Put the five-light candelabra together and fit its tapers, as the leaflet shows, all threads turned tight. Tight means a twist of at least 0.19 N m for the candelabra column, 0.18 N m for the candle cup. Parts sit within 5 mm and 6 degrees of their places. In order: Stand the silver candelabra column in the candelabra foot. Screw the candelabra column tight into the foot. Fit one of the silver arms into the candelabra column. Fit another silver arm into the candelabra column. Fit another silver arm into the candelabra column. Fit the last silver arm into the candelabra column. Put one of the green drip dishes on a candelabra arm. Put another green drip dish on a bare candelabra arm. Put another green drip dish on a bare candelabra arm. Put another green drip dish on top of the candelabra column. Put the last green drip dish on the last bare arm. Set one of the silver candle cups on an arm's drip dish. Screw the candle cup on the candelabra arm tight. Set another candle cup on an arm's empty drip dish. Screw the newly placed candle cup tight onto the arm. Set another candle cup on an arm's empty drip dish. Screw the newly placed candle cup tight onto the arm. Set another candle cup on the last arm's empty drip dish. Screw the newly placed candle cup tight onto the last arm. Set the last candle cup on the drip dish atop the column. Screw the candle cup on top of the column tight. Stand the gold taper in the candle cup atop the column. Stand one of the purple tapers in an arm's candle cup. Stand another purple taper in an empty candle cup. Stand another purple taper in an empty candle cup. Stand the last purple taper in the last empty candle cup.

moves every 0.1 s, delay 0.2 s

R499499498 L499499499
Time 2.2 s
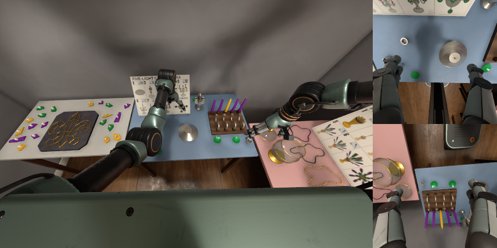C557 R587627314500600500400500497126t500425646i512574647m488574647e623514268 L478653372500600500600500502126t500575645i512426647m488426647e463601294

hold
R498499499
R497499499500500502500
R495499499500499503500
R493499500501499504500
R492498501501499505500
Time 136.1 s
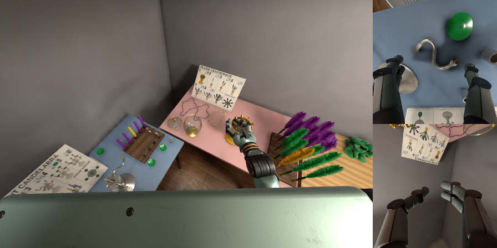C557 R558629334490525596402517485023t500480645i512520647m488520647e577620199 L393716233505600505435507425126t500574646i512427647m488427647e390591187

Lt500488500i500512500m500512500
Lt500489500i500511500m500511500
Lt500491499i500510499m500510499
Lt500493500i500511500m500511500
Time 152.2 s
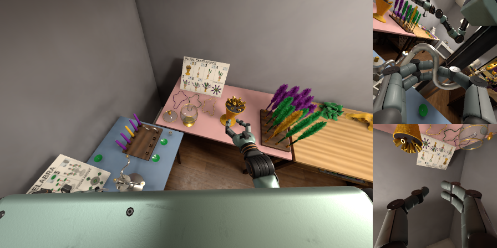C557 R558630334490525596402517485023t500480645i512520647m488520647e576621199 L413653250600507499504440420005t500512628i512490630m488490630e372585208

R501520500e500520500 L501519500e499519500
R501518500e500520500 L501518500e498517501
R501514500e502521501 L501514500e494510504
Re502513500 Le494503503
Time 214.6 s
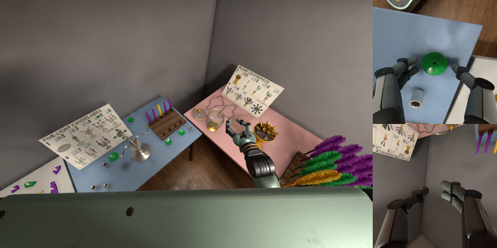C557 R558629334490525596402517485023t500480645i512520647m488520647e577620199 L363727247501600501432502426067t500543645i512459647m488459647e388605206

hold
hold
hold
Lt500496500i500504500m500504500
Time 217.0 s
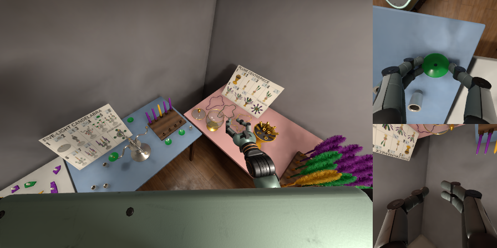C557 R558629334490525596402517485023t500480645i512520647m488520647e577620199 L363729247501600501432502426048t500535645i512471647m488470647e389607207

L500479516500509500500
L500472529500512500500
L500464538500515500500
L501458546500517500500
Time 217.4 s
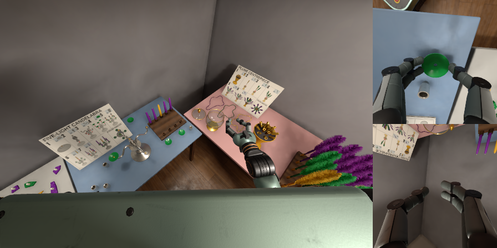C557 R558629334490525596402517485023t500480645i512520647m488520647e577620200 L362721252501600501426501433048t500535645i512471647m488470647e385601206

L503457548499516499500
L505456550499514499500
L506455551500512500500
L509455551500510500500
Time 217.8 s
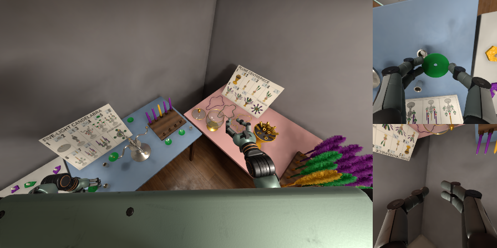C557 R558629334490525596402517486023t500480645i512520647m488520647e577620199 L363704271501600500413501451048t500535645i512471647m488470647e376593212

L512457549500508500500
L515459549500507500500
L519461550500505500500
L524465551501503501500
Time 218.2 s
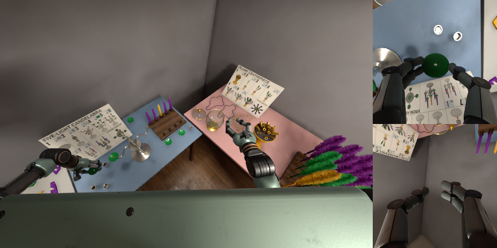C557 R558629334490525596402517486023t500480645i512520647m488520647e577620199 L367685292501600500407501464048t500535645i512471647m488470647e370588222

L529468551
L534474550500498501500
L539479550500497501500
L543486549500496501500
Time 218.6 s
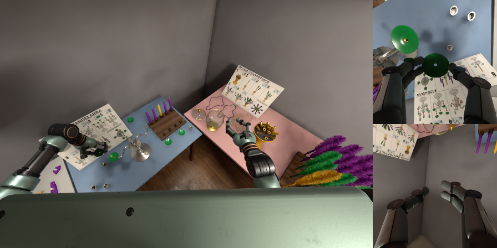C557 R558629334490525596402517486023t500480645i512520647m488520647e577620199 L377671314500600501405501468048t500535645i512471647m488470647e377600233

L545490547500495501500
L547495546501494501500
L548498545501494501500
L550502544500496501500
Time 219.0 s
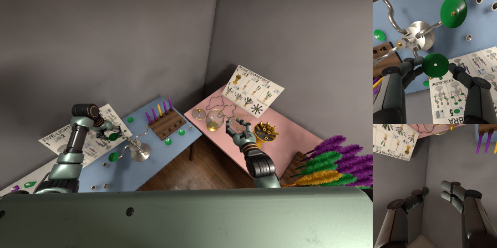C557 R558629333490525596402517486023t500480645i512520647m488520647e577620199 L395666335500600500408500461048t500535645i512471647m488470647e397617253

L550504543500497501500
L548506540501499501500
L545506537501501501500
L535505527
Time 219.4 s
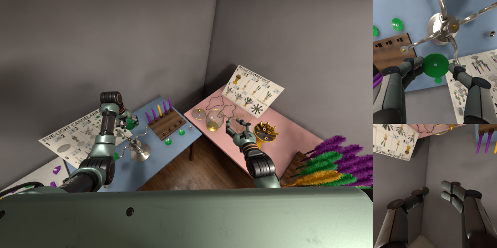C557 R558629333490525596402517486023t500480645i512520647m488520647e576620198 L415667354499600500410499456048t500535645i512471647m488470647e420620273

L522504516
L512503509501501500500
L506501505
L503500502
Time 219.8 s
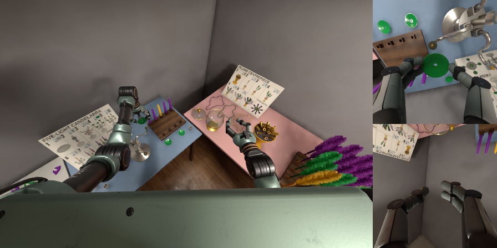C557 R558629333490525596402517486023t500480645i512520647m488520647e576620198 L428670364498600500410498457048t500535645i512471647m488470647e433615284

hold
L500499500500500500500
hold
L500499499
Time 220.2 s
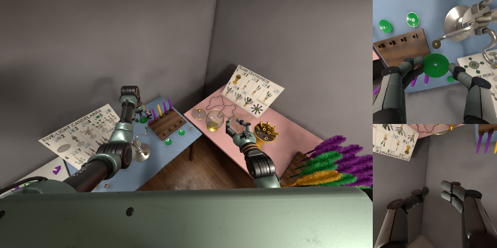C557 R558629333490525596402517485023t500480645i512520647m488520647e577619198 L429670366498600501409498458048t500535645i512471647m488470647e435614286

hold
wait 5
L503500491
L507502483
L509505479500500501500
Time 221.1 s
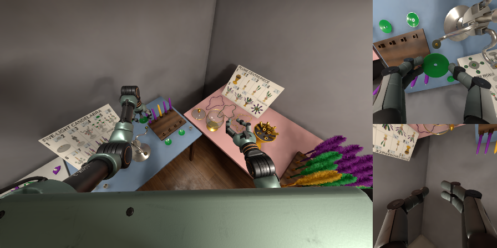C557 R558629333490525596402517485023t500480645i512520647m488520647e577619198 L430670365498600500409498458048t500535645i512471647m488470647e435615285

L508506481
L505508487
L502508494
L500506498
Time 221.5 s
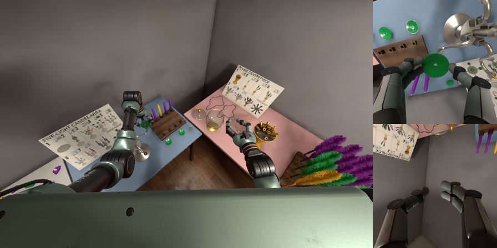C557 R558629333490525596402517485023t500480645i512520647m488520647e577620199 L433673358497600501409497458048t500535645i512471647m488470647e437619279

L500502499
L500500498
L500499498
hold
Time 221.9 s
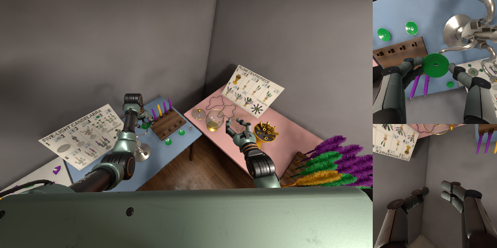C557 R558629333490525596402517485023t500480645i512520647m488520647e577620198 L433675357497600500409497458048t500535645i512471647m488470647e437620277

hold
hold
L500500500
L500501500
L500502499
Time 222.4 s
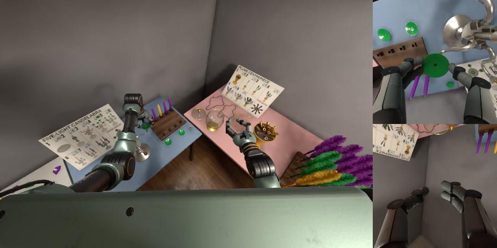C557 R558629333490525596402517485023t500480645i512520647m488520647e577620199 L433675357497600500409497458048t500535645i512471647m488470647e437620277

L500502499
L500503499
L500503499
L500503499
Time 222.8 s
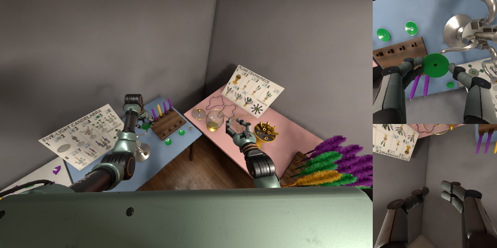C557 R558629333490525596402517485023t500480645i512520647m488520647e577620198 L433676357497600500409497458048t500535645i512471647m488470647e437620277

L500504499
L500504499
L499503499
L499501499
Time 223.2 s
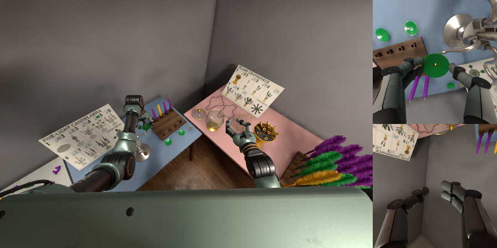C557 R558629333490525596402517485023t500480645i512520647m488520647e577620198 L433678357497600500409497458048t500535645i512471647m488470647e437620278

hold
L500501498
hold
L500500499
hold
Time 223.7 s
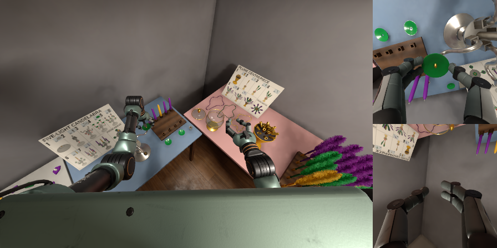C557 R558629333490525596402517485023t500480645i512520647m488520647e576620199 L433679357497600500409498458048t500535645i512471647m488470647e437620278

Lt500489499i500508499m500509498
Lt500496500i500503500m500503500
Lt500501500i500499500m500499500
Lt500502500i500498500m500498500
Lt500503500i500497500m500497500
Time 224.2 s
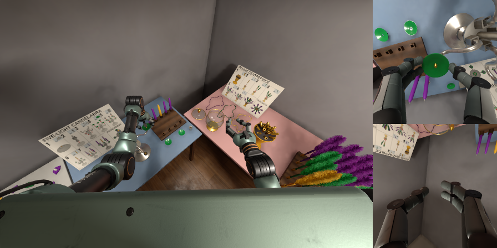C557 R558629333490525596402517485023t500480645i512520647m488520647e576620199 L433679358497600500409497458051t500537646i512470647m488469647e437620278

Lt500504500i500496500m500496500
Lt500508500i500490500m500490500
Lt500504500
hold
hold
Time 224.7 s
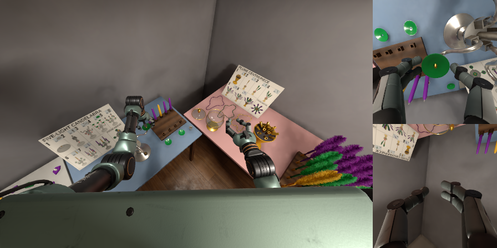C557 R558629333490525596402517485023t500480645i512520647m488520647e577620198 L433679357497600500409497458063t500543646i512463647m488462647e437620277

hold
hold
L500492499
L500483498
L500474498502501500500
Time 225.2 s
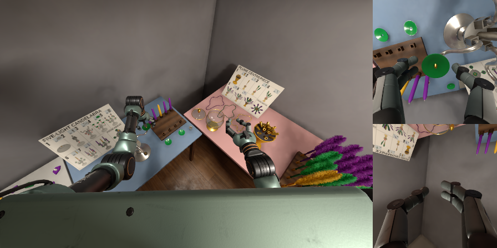C557 R558629333490525596402517485023t500480645i512520647m488520647e577620198 L433679357497600500409497458068t500543646i512459647m488458647e437620278

L500468496505503500500
L500465492509505499500
L501462487513507499500
L502463482517508500500
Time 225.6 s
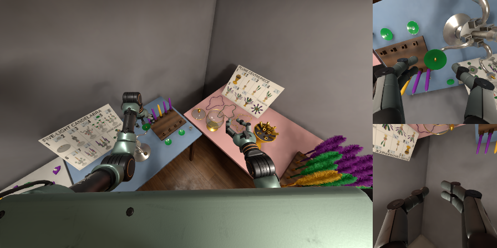C557 R558629333490525596402517485023t500480645i512520647m488520647e577620198 L433668356497600506408500461068t500543646i512459647m488458647e437622273

L502467480520508501500
L502468478525510502500
L502468477528512503500
L503468476530513504500
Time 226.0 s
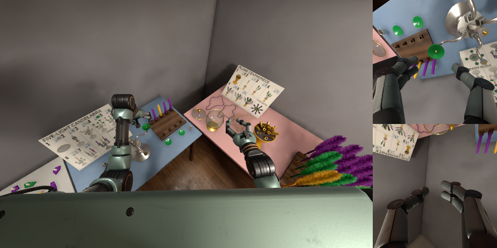C557 R558629333490525596402517485023t500480645i512520647m488520647e577620199 L434653350499595532404508472068t500543646i512459647m488458647e435629256

L502470477531512505500
L502472479529511506500
L503474481526510508500
L503475482525509509500
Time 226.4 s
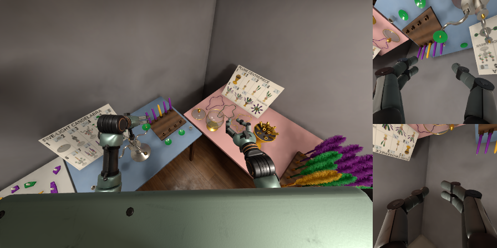C557 R558629334490525596402517485023t500480645i512520647m488520647e577620199 L435641343501577564401509491068t500543646i512459647m488458647e430631234

L503476482524508510500
L502480483522507510500
L502485484521506510500
L502498487518505508500
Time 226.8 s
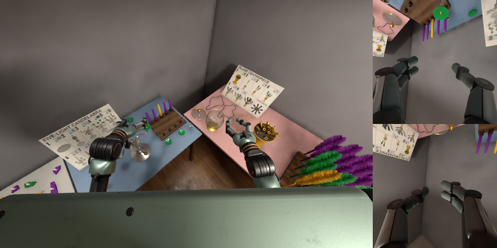C557 R558629334490525596402517485023t500480645i512520647m488520647e577620199 L436630336504550587400497506068t500543646i512459647m488458647e424627211

L501509491513503504500
L500509495507501502500
hold
hold
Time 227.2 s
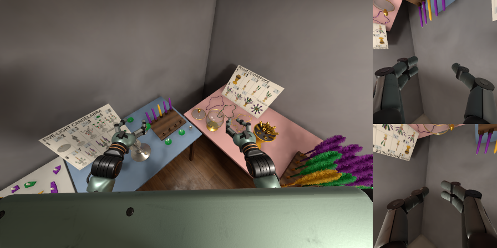C557 R558629334490525596402517485023t500480645i512520647m488520647e577620200 L437628331506527596402484511068t500543646i512459647m488458647e423620197

hold
L500500500
hold
B500500502
B501500507
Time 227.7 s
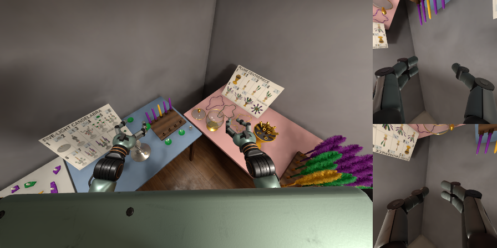C557 R558629334490525596402517485023t500480645i512520647m488520647e577620199 L437629331506525597402483510068t500543646i512459647m488458647e424620196

B501500514
B501500522
B502500530
B503500538
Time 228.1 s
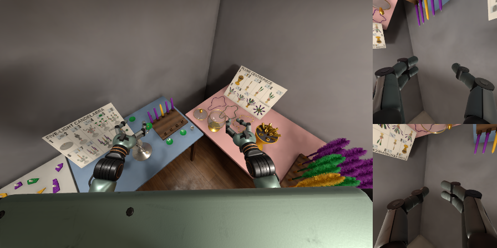C557 R558629334490525596402517485023t500480645i512520647m488520647e576620199 L437629331506525597402483510068t500543646i512459647m488458647e424620196

B503500545
B503500552
B504500557
B504500564
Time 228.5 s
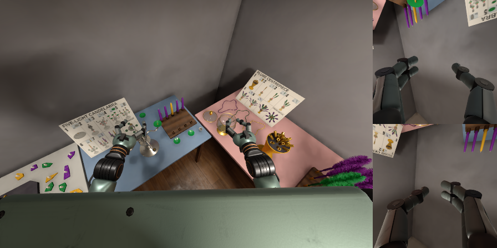C557 R558629334490525596402517485023t500480645i512520647m488520647e576620198 L437629331506525597402483510068t500543646i512459647m488458647e424620197

B504501569
B505501573
B505500577
B505500581
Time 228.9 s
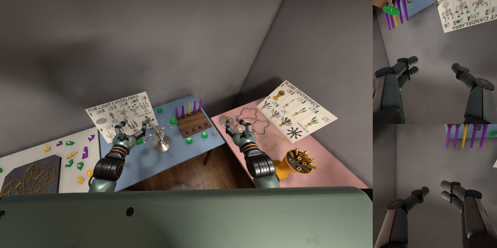C557 R558629334490525596402517485023t500480645i512520647m488520647e576620197 L437629331506525597402483510068t500543646i512459647m488458647e423620197

B505500584
B506501584
B506501587
B505501587
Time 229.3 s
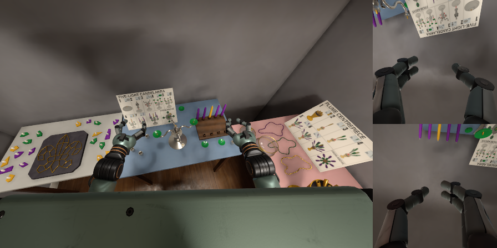C557 R558629334490525596402517486023t500480645i512520647m488520647e576620199 L437629331506525597402483510068t500543646i512459647m488458647e424620196

B505500585
B505500585
B506500583
B505500580
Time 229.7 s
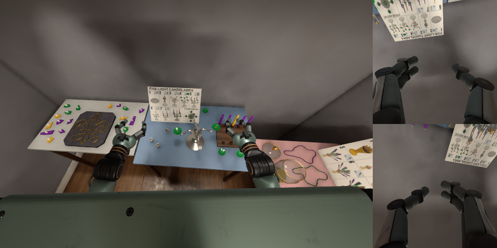C557 R558629334490525596402517486023t500480645i512520647m488520647e576620196 L437629331506525597402483510068t500543646i512459647m488458647e423620198

B505500578
B504501573
B504501567
B504500564
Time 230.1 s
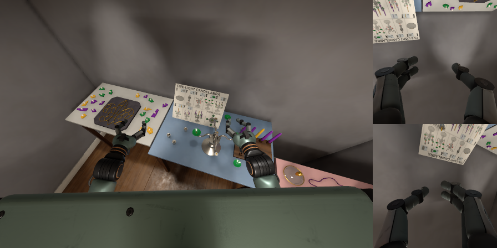C557 R558629334490525596402517486023t500480645i512520647m488520647e576620197 L437629331506525597402483510068t500543646i512459647m488458647e423620197

B504500557
B504500551
B503500545
B502500538
